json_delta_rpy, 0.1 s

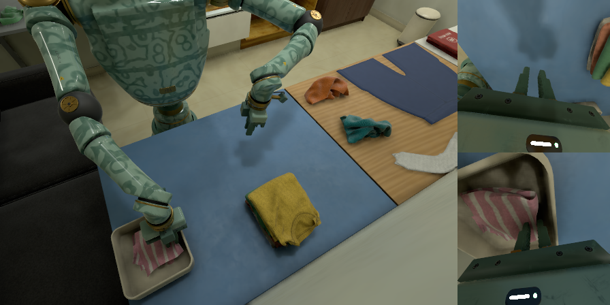R 634 -126 36, 21 -3 -98, -8 100 -5, 15. L 393 223 142, -4 -13 -99, 96 -27 0, 19. Base. Camera 837 -35 746, -52 22 -83, 36 93 2

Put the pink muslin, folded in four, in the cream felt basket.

{"right": {"position": {"x": -0.3, "y": -0.2, "z": 2.5}}}
